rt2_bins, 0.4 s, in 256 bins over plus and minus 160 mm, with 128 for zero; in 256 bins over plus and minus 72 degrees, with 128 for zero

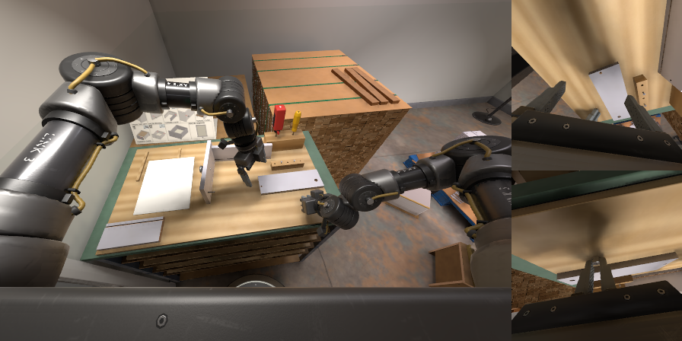R 455 -201 911, 63 14 -76, -21 98 1, 13. L 507 -2 1021, -5 -23 -97, 89 -46 6, 108. Base. Head 0 52. Camera 125 0 1514, 61 0 -79, 0 -100 0

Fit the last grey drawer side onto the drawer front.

0 128 128 128 128 128 128 255 144 67 94 122 136 170 4 128 128 128 128 128
